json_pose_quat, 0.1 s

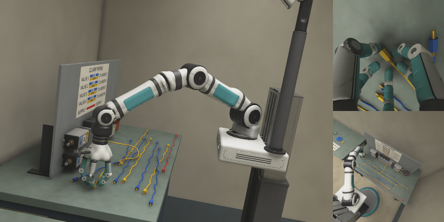R 623 413 24, 0 6 -100, 3 -100 -6, 40, tips 0 -35 147, 24 -8 147, 14 20 147, -14 20 147, -24 -7 146. Base. Camera 285 1620 565, 9 -98 -19, -98 -12 15
{"arm": {"position": [0.623, 0.413, 0.024], "rotation": [0.028, -1.000, -0.013, 0.001], "gripper": 0.040, "thumb": [0.000, -0.035, 0.147], "index": [0.024, -0.008, 0.147], "middle": [0.014, 0.020, 0.147], "ring": [-0.014, 0.020, 0.147], "little": [-0.024, -0.007, 0.146]}, "base": [0.000, 0.000, 0.000]}

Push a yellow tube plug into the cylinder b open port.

{"arm": {"position": [0.623, 0.413, 0.018], "rotation": [0.029, -1.000, -0.012, 0.001], "thumb": [0.000, -0.034, 0.147], "middle": [0.015, 0.020, 0.147]}}
